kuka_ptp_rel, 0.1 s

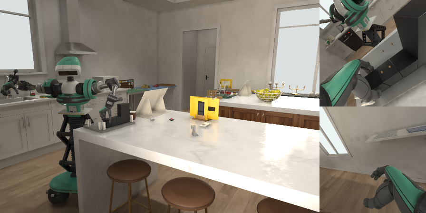R joints 82 99 -55 128 93 -48 78, 460 -275 291, 33 69 -64, 90 -43 0, 64, tips 15 7 125, 23 86 126, 6 86 125, -10 40 66, -21 39 59. L joints -53 119 33 61 142 -101 -136, 416 485 76, 0 2 -100, 55 84 1, 48, tips 16 -12 124, 24 -76 125, 6 -75 125, -10 -43 56, -22 -41 51. Torso joints 284. Base. Camera 2080 1088 519, -98 -10 -19, -10 99 0

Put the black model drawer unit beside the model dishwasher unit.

R: PTP_REL {A1 0.01, A2 0.05, A3 -0.02, A4 0.01, A5 0.04, A6 0.03, A7 -0.04}
L: PTP_REL {A1 1.67, A2 -0.04, A3 0.19, A4 0.07, A5 -0.25, A6 -1.49, A7 0.93}
L: GRIP(63.3)
L: SET_thumb({thumb_x 0.0, thumb_y 2.6, thumb_z 0.0})
L: SET_index({index_x 0.0, index_y -4.2, index_z 0.0})
L: SET_middle({middle_x 0.0, middle_y -4.2, middle_z 0.0})
L: SET_ring({ring_x 0.0, ring_y 0.6, ring_z 1.7})
L: SET_little({little_x -0.2, little_y 0.5, little_z 1.5})
